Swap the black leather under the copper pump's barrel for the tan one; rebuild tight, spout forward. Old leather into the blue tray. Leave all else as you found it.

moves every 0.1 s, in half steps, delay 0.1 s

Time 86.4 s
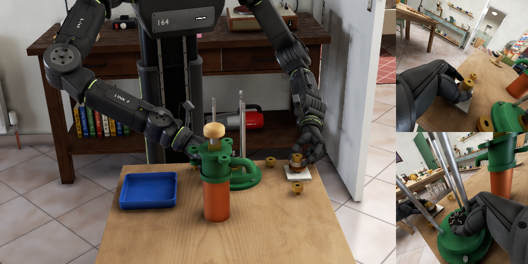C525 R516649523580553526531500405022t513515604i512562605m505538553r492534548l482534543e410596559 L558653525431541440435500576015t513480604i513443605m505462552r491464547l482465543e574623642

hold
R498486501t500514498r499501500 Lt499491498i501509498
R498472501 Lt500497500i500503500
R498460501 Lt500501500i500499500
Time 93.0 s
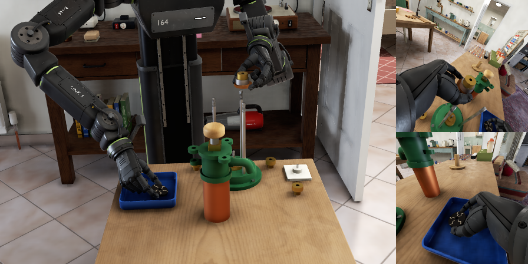C525 R470657504566575497495500400027t512512605i512565606m505538553r491536547l482535543e391582563 L522603525433548444433492574023t513485604i513437605m505463553r491465547l482465543e557626626

Rm500498506r500499503l501498504 L496610505t503486497r500499500e493520556
Rm500499506r500499505l501498505 L501614504e492518552
R501500502t500499500m500500505r500499504 L501610504e490514546
Rr500499504 L500602503e488512534
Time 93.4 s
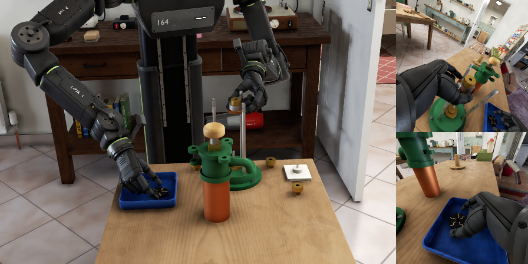C525 R470657505566575497495500400035t512507605i512572606m505536559r491534552l482533547e391582562 L521621525432548444433492574022t514485604i513437605m505463553r491464547l482465543e556629635

Rr500500502l500500501 L497590500
Rr500500502l500500501 L496570498
Rl500500501 L495552496
Rl500500501 L493538498
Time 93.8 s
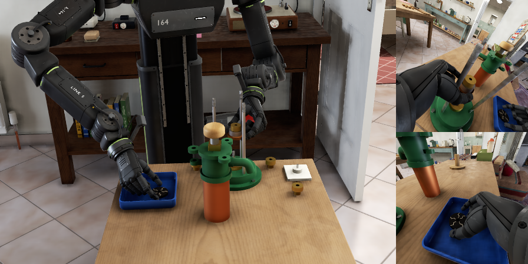C525 R470658504566575497495500400035t512506605i512572606m505537562r491534555l482533549e391582562 L520635525432548444433492574022t514485604i513437605m505463553r491464547l482465543e554630638

L493530498
L496520498
Lt500486498
hold
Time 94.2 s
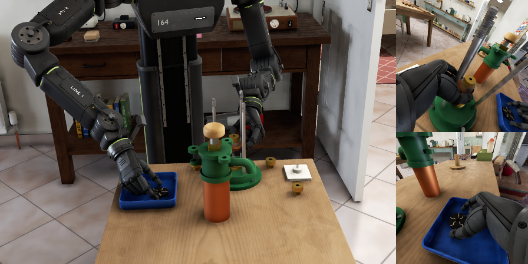C525 R470658504566575497495500400035t512506605i512572606m505537562r491534556l482533550e391582562 L519641524432548444433492574022t514485604i513437605m505463553r491464547l482465543e552631638

hold
hold
hold
hold
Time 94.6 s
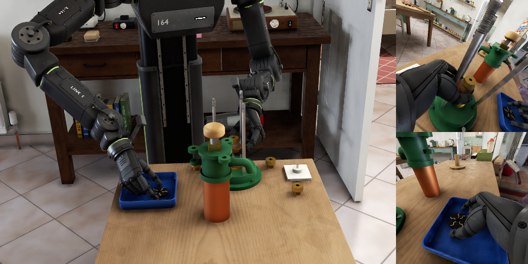C525 R470658504566575497495500400035t512506605i512572606m505537562r491534556l482533550e391582562 L519641524432548444433492574023t513485604i513437605m505463553r491464547l482465543e552631638

L504498502
hold
hold
hold
hold
